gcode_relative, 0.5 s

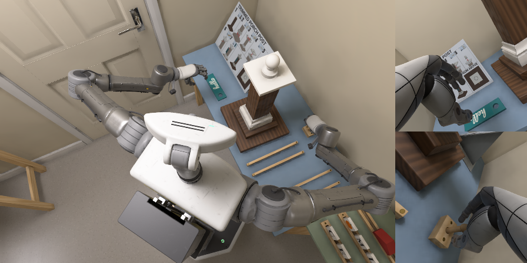R 654 -311 703, 28 -20 -94, 57 82 0, 16, tips 15 28 134, 16 74 135, 6 47 81, -11 43 71. L 542 300 860, 31 -21 -93, -76 53 -37, 54, tips 13 -16 134, 25 -86 135, 6 -86 135, -11 -86 131. Base. Camera -39 -141 1997, 27 25 -93, 51 -86 -8

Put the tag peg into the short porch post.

T1 G91 G1 X0.0 Y0.0 Z0.0 A0.0 B0.0 C0.0 S4.5
T1 M100 (thumb) 0.6 6.0 0.0
T1 M100 (index) 0.2 -8.7 0.1
